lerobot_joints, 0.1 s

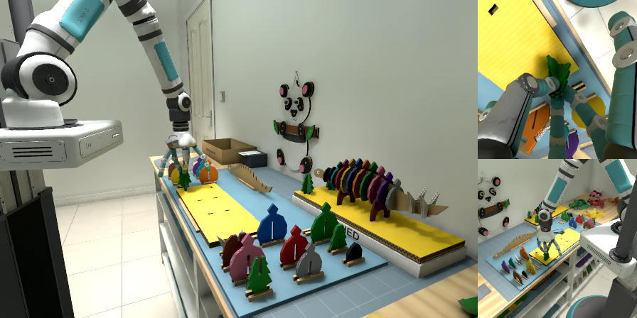R joints -48 28 126 0 26 -59, 342 310 111, 1 0 -100, -28 96 0, 6, tips 0 -10 146, 89 -29 145, 6 9 147, -7 9 148, -89 -29 145. Torso joints 750. Base. Camera 435 -670 371, 12 97 -22, 99 -13 -1
{"j1.pos": -47.6, "j2.pos": 28.3, "j3.pos": 125.5, "j4.pos": -0.1, "j5.pos": 25.6, "j6.pos": -58.8, "grip.pos": 4, "thumb_x.pos": 0.0, "thumb_y.pos": -9.7, "thumb_z.pos": 145.8, "index_x.pos": 88.8, "index_y.pos": -29.0, "index_z.pos": 145.2, "middle_x.pos": 6.5, "middle_y.pos": 9.3, "middle_z.pos": 147.5, "ring_x.pos": -6.7, "ring_y.pos": 9.3, "ring_z.pos": 147.7, "little_x.pos": -88.8, "little_y.pos": -29.0, "little_z.pos": 145.2, "t1.pos": 750.0, "forward.pos": 0.0, "left.pos": 0.0, "turn_left.pos": 0.0}

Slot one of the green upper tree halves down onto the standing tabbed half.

{"j1.pos": -47.5, "j2.pos": 27.4, "j3.pos": 125.8, "j4.pos": -0.2, "j5.pos": 26.3, "j6.pos": -58.9, "grip.pos": 3, "thumb_x.pos": 0.0, "thumb_y.pos": -10.0, "thumb_z.pos": 145.1, "index_x.pos": 89.5, "index_y.pos": -29.1, "index_z.pos": 145.2, "middle_x.pos": 5.7, "middle_y.pos": 9.0, "middle_z.pos": 146.8, "ring_x.pos": -5.8, "ring_y.pos": 9.0, "ring_z.pos": 147.2, "little_x.pos": -89.5, "little_y.pos": -29.1, "little_z.pos": 145.2, "t1.pos": 749.9, "forward.pos": 0.0, "left.pos": 0.0, "turn_left.pos": 0.0}
